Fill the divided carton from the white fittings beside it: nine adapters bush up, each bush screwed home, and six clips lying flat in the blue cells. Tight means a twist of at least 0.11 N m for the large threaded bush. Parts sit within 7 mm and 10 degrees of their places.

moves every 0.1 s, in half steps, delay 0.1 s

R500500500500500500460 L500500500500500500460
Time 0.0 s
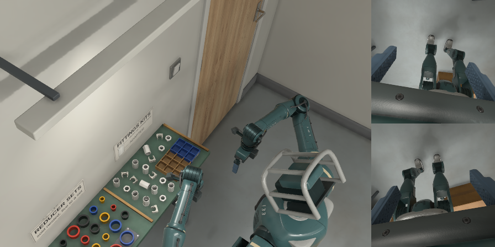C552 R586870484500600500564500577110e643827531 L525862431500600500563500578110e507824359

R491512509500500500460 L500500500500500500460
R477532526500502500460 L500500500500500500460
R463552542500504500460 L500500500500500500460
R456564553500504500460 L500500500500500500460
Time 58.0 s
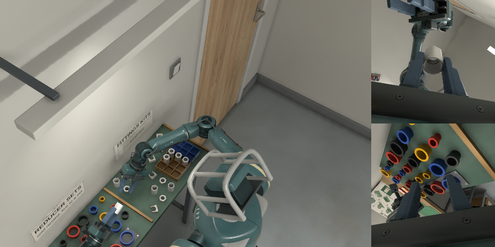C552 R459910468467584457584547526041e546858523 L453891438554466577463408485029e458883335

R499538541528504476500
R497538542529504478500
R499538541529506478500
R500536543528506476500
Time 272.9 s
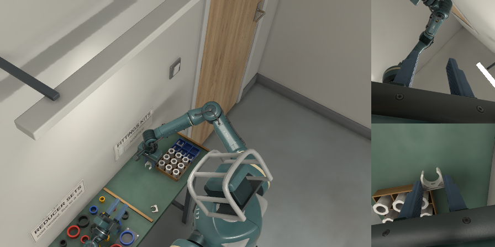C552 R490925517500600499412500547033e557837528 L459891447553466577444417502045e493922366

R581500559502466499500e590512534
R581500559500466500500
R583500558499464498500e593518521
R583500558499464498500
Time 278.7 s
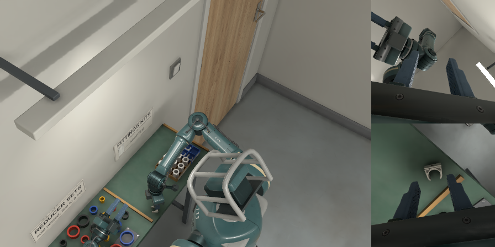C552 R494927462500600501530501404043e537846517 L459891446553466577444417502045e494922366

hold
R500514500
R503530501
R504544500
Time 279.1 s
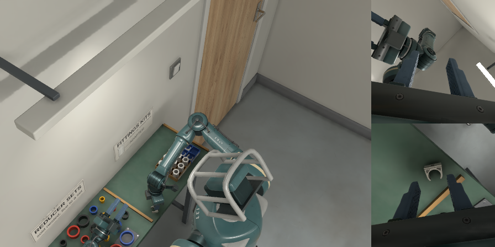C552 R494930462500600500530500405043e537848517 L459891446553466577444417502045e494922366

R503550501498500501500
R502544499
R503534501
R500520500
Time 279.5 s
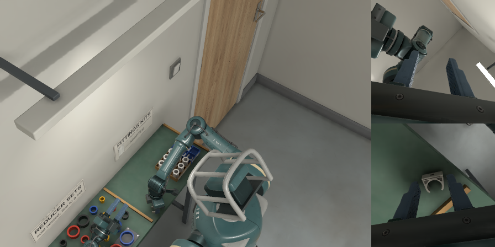C552 R495939462500600499530500405043e537853517 L459891447553466577444417502045e494922366

R500508500500500500486
R500504500
hold
hold
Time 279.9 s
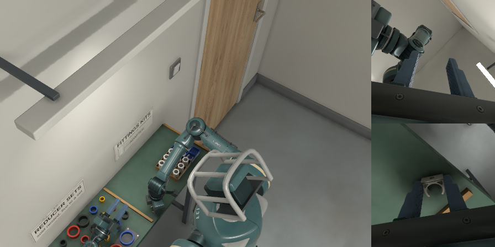C552 R495940462500600499530500405033e537854517 L459891446553466577444417502045e494922366

R500474500500502500500
R505446504500504500496
R518432525500510500500
R531436549500520500500e555454539
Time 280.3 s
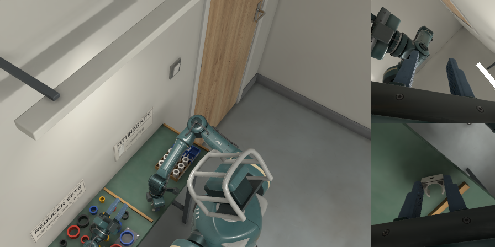C552 R496931464500600500526500403033e540849520 L459891446553466577444417502045e494922366

R541462569500528500500e568466543
R549486580499532498500
R550496587499534498500
R551500588502534499500
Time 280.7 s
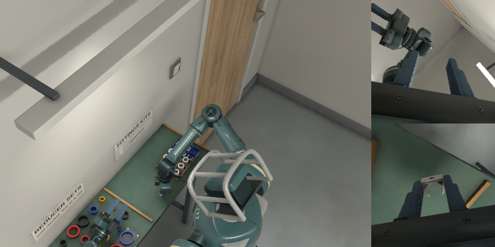C552 R506925481500600499503499400033e558844530 L459891447553466577444417502045e493922366

R553500587502534499500
R553500587502536499500
R553500587500536500500e597498517
R553500587500534500500e590500507
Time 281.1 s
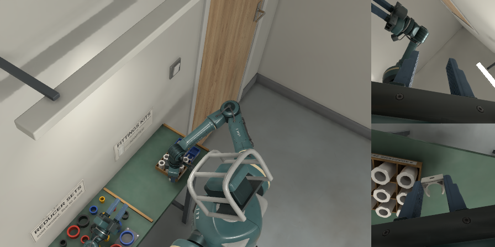C552 R518925500499600499476499403033e580844535 L459891447553466577444417502045e494922366

R550500587502534499500e588502503
R552500586501534497500e580506498
R553498587499534498500
R552500586500534500500
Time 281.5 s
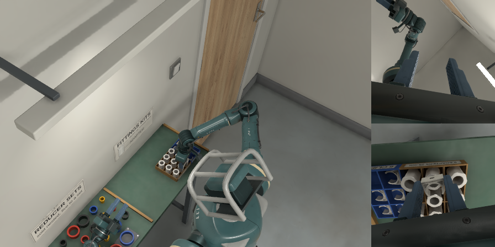C552 R529925519500600499451499413033e599845535 L459891446553466577444417502045e494922366

R550500587502534499500
R550500587502534499500
R544498574500530500500
R535498558500530500500
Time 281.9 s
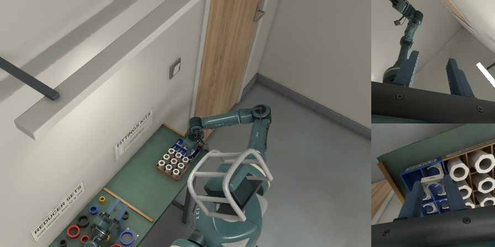C552 R539925537500600499431499427033e611848532 L459891447553466577444417502045e494922366

R520500533502552499500
R506500511502576499500
R501500502502586499500
R500500500500588500500e499496498
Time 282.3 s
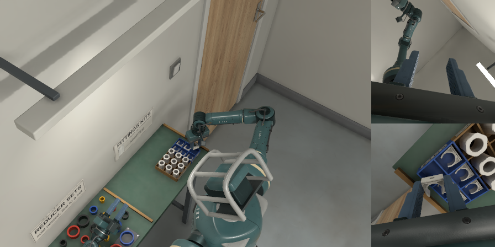C552 R542925542500600500405500470033e613848531 L459891446553466577444417502045e494922366

R499500498500588500500
R497500499500590500500
R500500500500588500500
R500500500500582500500
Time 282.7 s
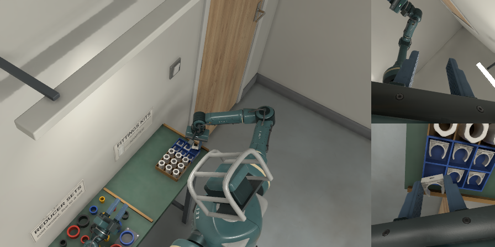C552 R542925542500600500407500536033e613848531 L459891447553466577444417502045e494922366

R500500500500552500500
hold
hold
hold
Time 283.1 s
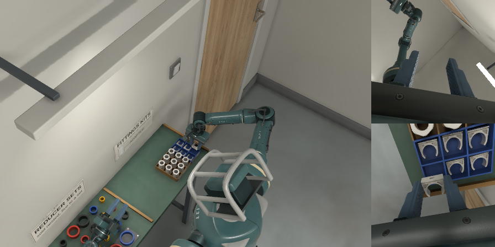C552 R542925542500600500418500557033e613849531 L459891447553466577444417502045e494922366

R497518499503500501500
R496536500e485498506 Le500502500
R496544500
R496540502
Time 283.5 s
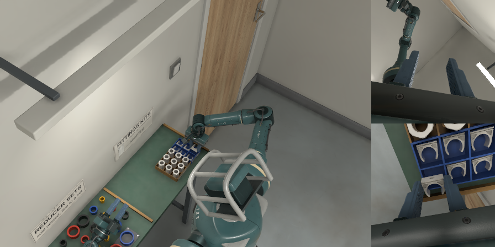C552 R541931542500600501418500557033e611848532 L459891447553466577444417502045e494922366

R500530500502500499500
R500514500502502499510
R499504498500502500507
R500498500
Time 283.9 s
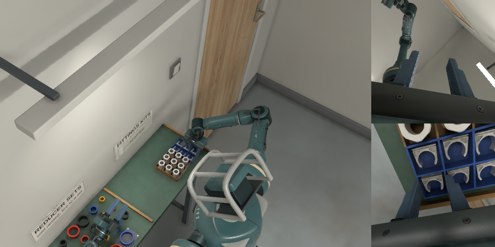C552 R541936542500600501418500557041e609849532 L459891447553466577444417502045e494922366

R500498500
hold
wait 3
R500474500
R497448499
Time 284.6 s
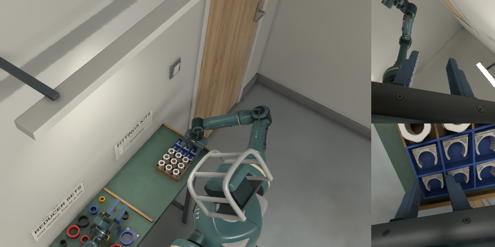C552 R541935542501600501418500557040e610849532 L459891447553466577444417502045e494922366

R482432491
R465426485
R449430480
R441438474e455472510
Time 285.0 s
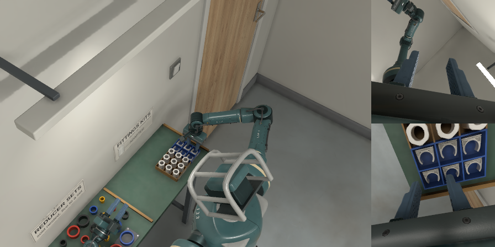C552 R536920540500600501418499557040e607846533 L459891447553466577444417502045e494922366

R445448477e455470508
R457460482
R477478490
hold
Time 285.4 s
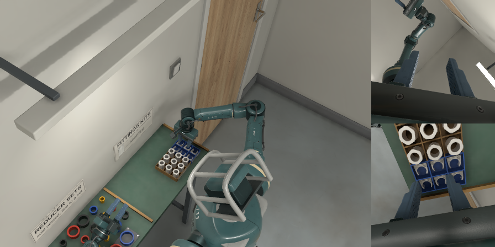C552 R525909535500600501418500557040e599841534 L459891446553466577444417502045e494922366

R500500500
hold
hold
hold
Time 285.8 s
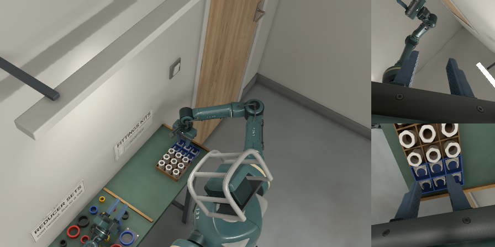C552 R525909535500600501418500557040e599841534 L459891447553466577444417502045e494922366

hold
hold
hold
hold
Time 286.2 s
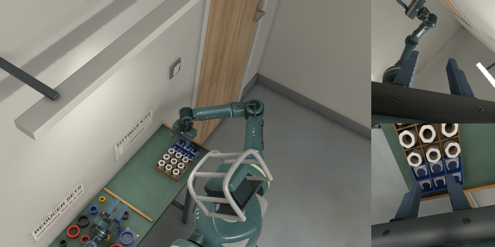C552 R525909535500600501418500557040e599841534 L459891447553466577444417502045e493922366

done
